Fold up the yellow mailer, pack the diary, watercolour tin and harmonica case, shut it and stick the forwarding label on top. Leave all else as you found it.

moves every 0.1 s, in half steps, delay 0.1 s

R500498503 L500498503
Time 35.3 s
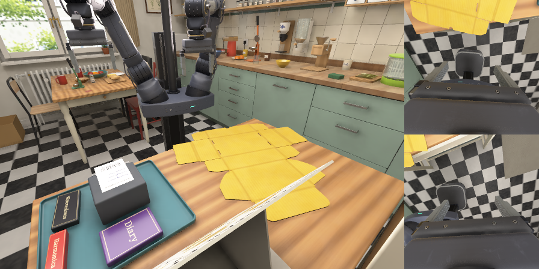C529 R406537432500600500407500463110e393479510 L497547458500600500407500463110e519481533

B503498502
B512493508
B523486515
B534479522
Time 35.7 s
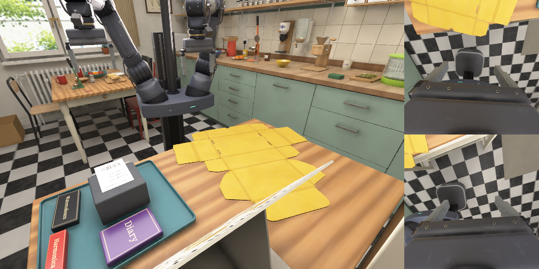C529 R407536429500600500408500462110e393479507 L498547456500600500408500462110e519481531

B543473528
B549470532
B552469533
B553469534
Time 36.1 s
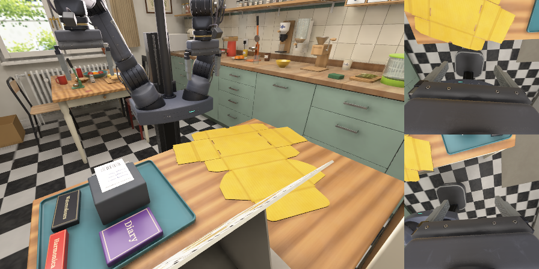C529 R415537401500600500411500454110e394479481 L503547437500600500411500454110e518481516

B550471533
B545473530
B537477525
B528483518
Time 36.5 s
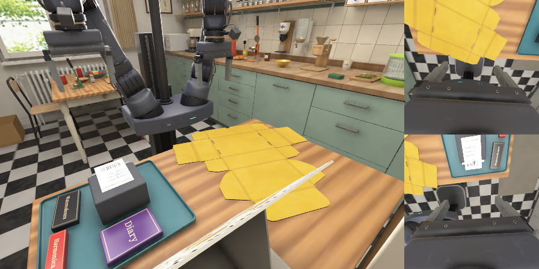C529 R427537374500600500416500446110e399479450 L512547417500600500416500446110e519481497

B518489511
hold
hold
hold
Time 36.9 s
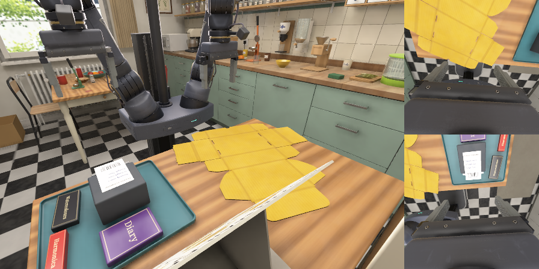C529 R431537366500600500418500443110e401479439 L515547412500600500418500443110e519481490

hold
hold
hold
hold
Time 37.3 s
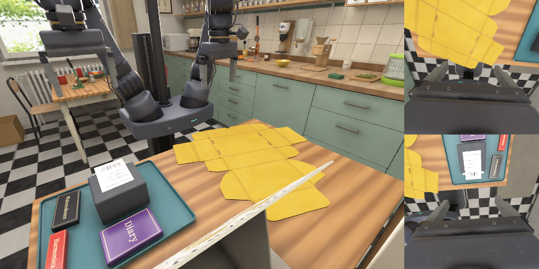C529 R431537366500600500418500443110e401479439 L515547412500600500418500443110e519481490

R510506513500502500460 L511508512500502500460
R524518525500504500460 L525518520500504500460
R545532543500506500460 L547536534500508500460
R561544558500508500500 L562550547500512500500
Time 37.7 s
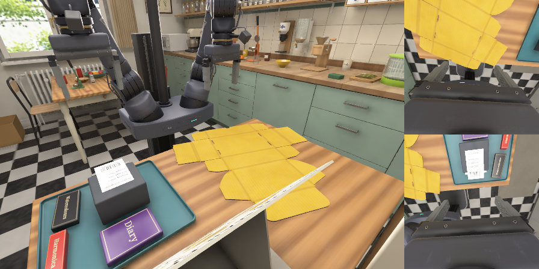C529 R435540369500600500416500445110e401479440 L518550414500600500416500445110e520481491

R569552568500510500460 L573558556499514502500
R575558573500510500460 L579562558500514500500
R578558572498510499460 L581564559498514499500
R578560572500512500460 L581566559498514499460
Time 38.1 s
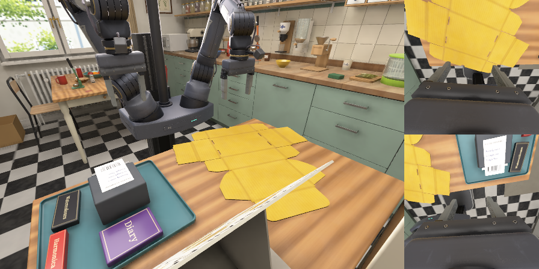C529 R450552383500600500413500451066e400478442 L535564426500600500411500454092e527480499

R576560574500512500460 L582564561500514500460
R575558573501510498460 L581564559500514500460
R575558573500510497470 L581564559500514500460
R575560573498512499500 L579564558501516498460
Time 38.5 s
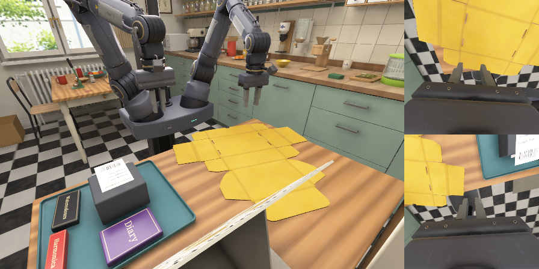C529 R467565399499600500409500459008e405478439 L553578438499600500407499464034e533481504

R575560573500512500500 L573568553500516497500
R575560573501510498500 L564572548498514499500
R575558573501510498500 L544570534
R575558570501512498500 L525564520500502500500
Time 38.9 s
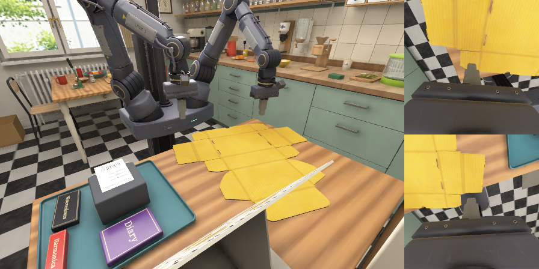C529 R482577412499600500406499466000e418479434 L567592447500600500404500474000e540484503

R570562566501512498500 L509552510
R561566558498510499500 L502536504
R542568540498506499500 L497518500
R525564523 L497506500
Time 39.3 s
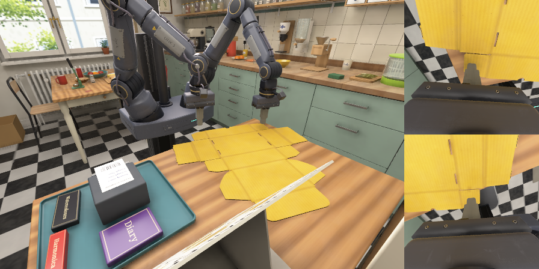C529 R499593427499600499403499474000e438482432 L570604450500600500403500475000e545488499

R509552510
R503536503
R498520499
R497506500
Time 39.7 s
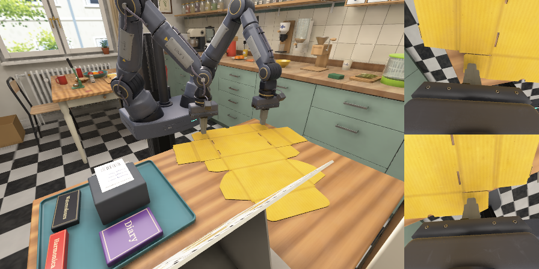C529 R501604429499600500403499474000e449486431 L570604450500600500403500475000e545489498

R497500500
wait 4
R496498502 L497496500
hold
hold
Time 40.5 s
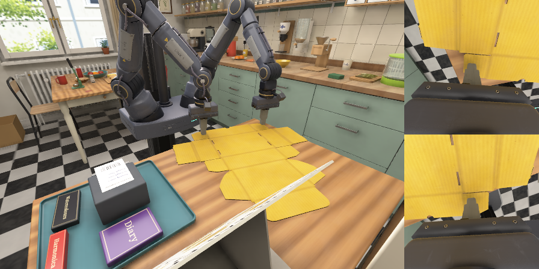C529 R501604429500600500403500474000e450486430 L570604450500600500403500475000e545489498

hold
R497510500501502498500 L496510502
R496520499 L494520501
R496522499 L497520500501500498500
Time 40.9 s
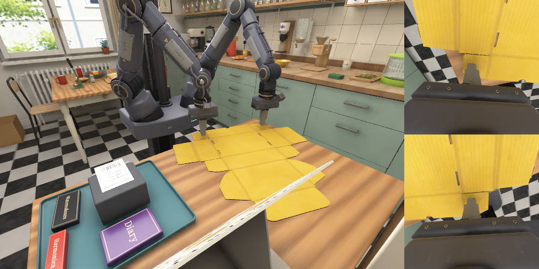C529 R501605429500600500403500475000e450486430 L570606450500600500403500475000e545489498

R497518500 L497516500
R498510493500496500500 L493508502500498500500
R496504483500492500500 L489504501500494500500
R492504462500488500500 L480504499500486500500
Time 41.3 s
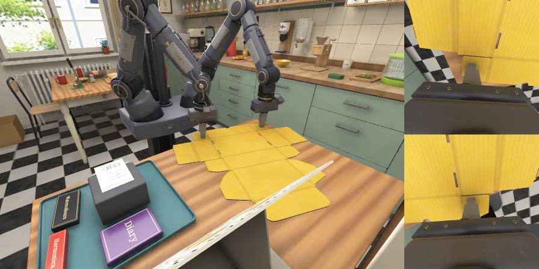C529 R500608428500600500404500473000e452488429 L570608450500600500404500473000e546490496

R490504447500482500500 L470504496500480500500
R490504431498474499500 L460504492500476500500
R490504424498470499500 L454504490500472500500
R499500502500500500510 L502498501500502500500
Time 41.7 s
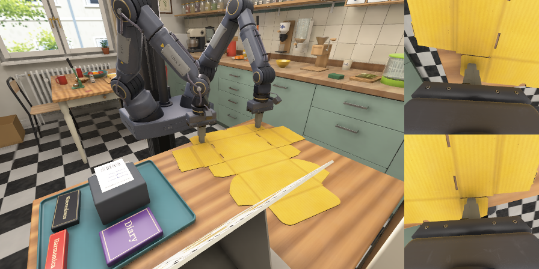C529 R499608419500600501407500463000e449489424 L564608449501600500409501459000e543489494

R499498502500500500505
hold
hold
hold
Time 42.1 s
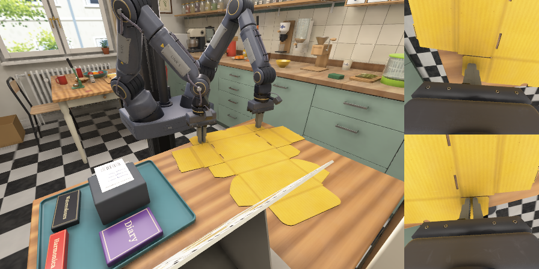C529 R499608419500600501407500463000e449489424 L565608449501600500407501462000e543489494

R499502502498498499500 L497500500
R498504499498496499500 L494502501499500502500
R498502493498496499500 L493502499499498502500
R497502485500494500500 L488502498500494500500
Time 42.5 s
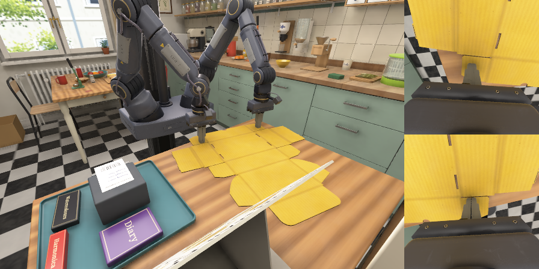C529 R499608419501600500408500461000e449489424 L565608449500600500408500462000e543489494

R497504479500492500500 L484502497500492500500
R495504475500490500500 L483502496500490500500
R496504471498490499500 L483502496500488500500
R497504469498490499500 L481502495500490500500
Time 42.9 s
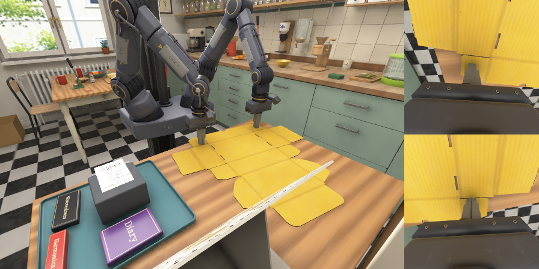C529 R499608415500600500410500456000e448490421 L563608449501600500410501456000e542488494

R497504469500488500500 L480502496499490502500
R497504469500488500500 L480502496499488502500
R497504469500490500500 L481502495500488500500
R497504472498490499500 L481502495500490500500
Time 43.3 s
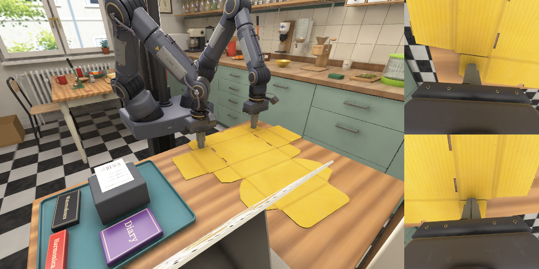C529 R498608409500600500414501448000e446491418 L559608448500600500414500449000e540488493

R498504475498492499500 L484502494500492500500
R498504480499492502500 L487500497500492500500
R499504489 L493490499
L502480504500496500500
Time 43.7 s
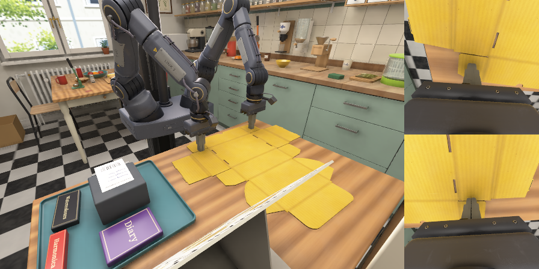C529 R498608404500600500418500443000e445493416 L556608447500600500417500444000e539487491

L526480522501484496500
L544488534501474493500
L534498528499480494500
L517502514
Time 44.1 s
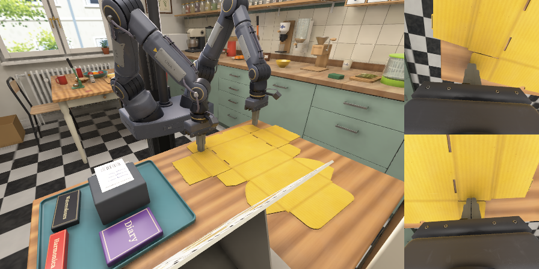C529 R498608404500600500418500443000e445493415 L563605451503600500425503434000e538486495

hold
hold
L499498502
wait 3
R499508502 L510504501500508500500
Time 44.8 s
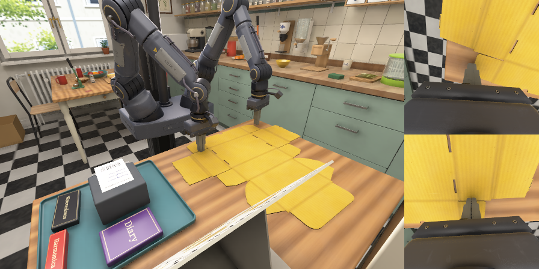C529 R498608404500600500418500443000e445493415 L564605452504600500426503432000e538485495

R499512502 L520508501500514500500
L514516502500510500500
L501518498
L491512495
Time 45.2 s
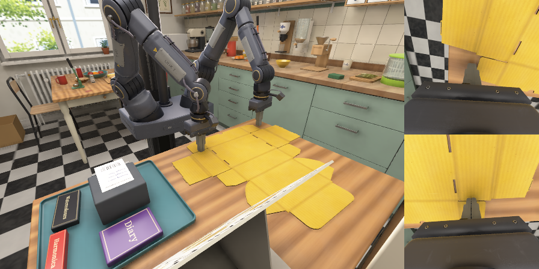C529 R498608404500600500418500443000e445493415 L567607452504600500422503437000e541487494

L485502493502500501500
L485492493511500512500
L490480494520498522500
L488468493526498532500
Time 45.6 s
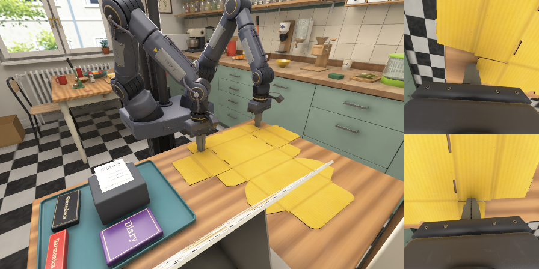C529 R498608404500600500418500443000e445493415 L565608452501600504422503438000e541488492

L481462489522504536500
L471460481503522537500
L461460472483536533500
L444472464472520515500
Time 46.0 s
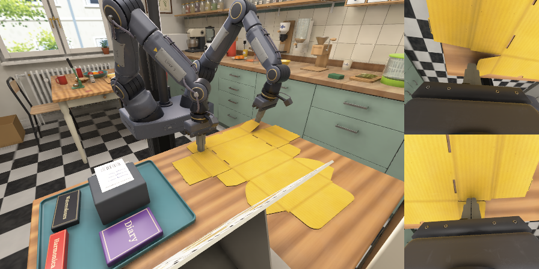C529 R498608403500600500418499443000e445493416 L563601450479596519418493443000e546492490

L432486456469496500500
R500512503501500498500 L430500460469488490500
L437512463473490485500
L446526468482494490500
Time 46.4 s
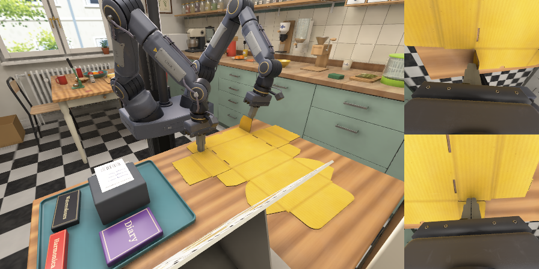C529 R498608403500600500418500443000e445493415 L551598442477597500415480451000e543488496

L455536473490498494500
L463534479498500490500
L466524482505500488500
L475508487501500498500
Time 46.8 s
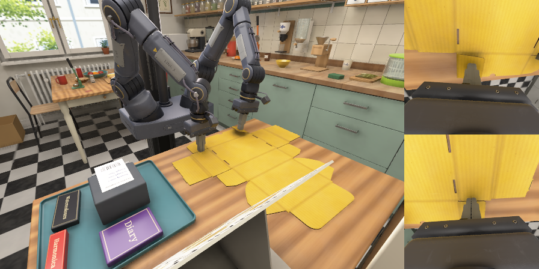C529 R498608403500600500418500443000e445493415 L541604436484598491415482450000e539487492

L484494492494500510500
L473490483490500515500
L456498474490500515500
L467508480
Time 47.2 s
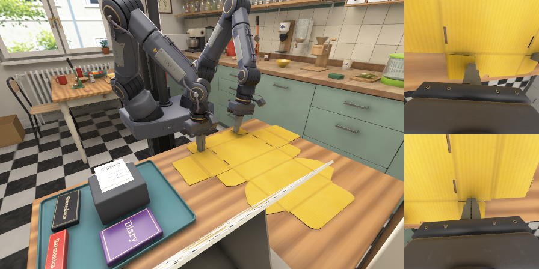C529 R498608403500600500418500443000e445493415 L535605433481597488416477450000e540488490

R499510502 L487516494
R499496502 L497518500499500502500
R490482502498504499500 L500518503
R449478505494522501500 L500514503
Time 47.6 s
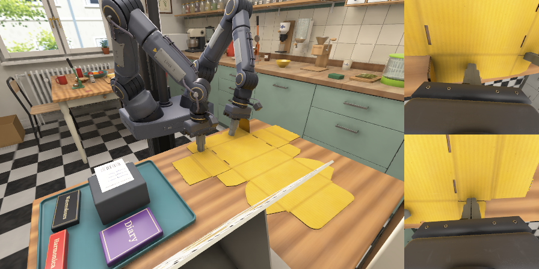C529 R498608403500600500418500443000e445493415 L531608431476596486417473451000e541490488

R409486503493538502500
R426496498496530502500
R464504496499512502500
hold
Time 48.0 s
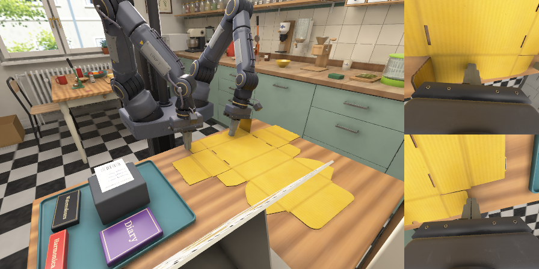C529 R485605404499600497408498460000e437487420 L531608431476596485417472451000e542490488

hold
hold
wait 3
R502500501
hold
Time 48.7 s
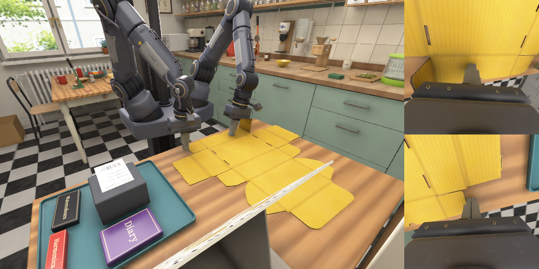C529 R484606403498600497408497461000e437487420 L531608431476596486417472451000e542490488

hold
hold
R499510502
R499520502500502500500
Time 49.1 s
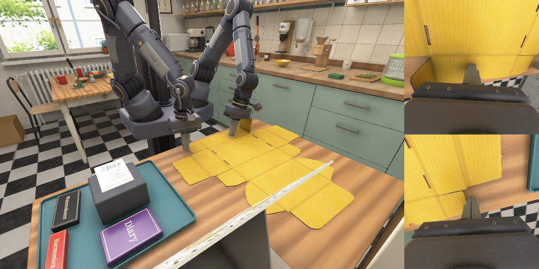C529 R484606403498600497408497461000e437487420 L531608431476596486417472451000e542490488

R503516505
R509504508502500501500
R511490509515500504500
R508478506529500509500
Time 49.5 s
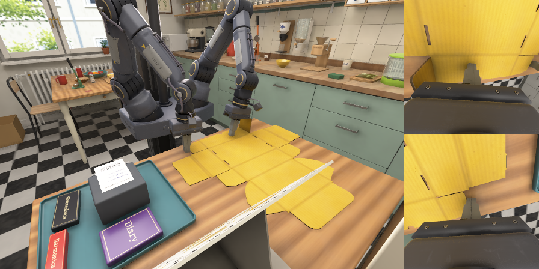C529 R485608404497600498408496461000e440488419 L531608431476596486417472451000e542490488

R511470509538500508500 L499512502
R517464511543496502500
R528460516536478485500
R539460522520464470500
